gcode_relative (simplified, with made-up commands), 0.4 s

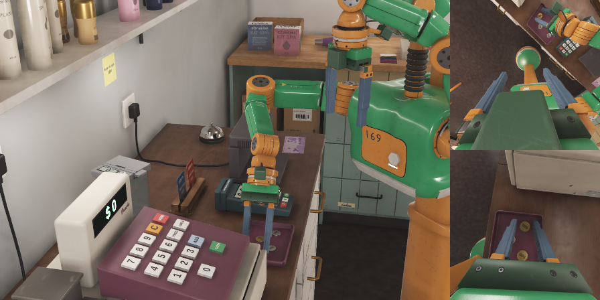R 434 -60 26, 39 42 -82, 72 -69 -1, 35. L 278 28 331, 0 0 -100, 0 -100 0, 80. Camera 1032 835 728, -47 -79 -40, -86 52 -2

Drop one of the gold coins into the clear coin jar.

T1 G91 G1 X0.4 Y-0.1 Z-7.1
T2 G91 G1 X-0.5 Y-0.1 Z-0.1
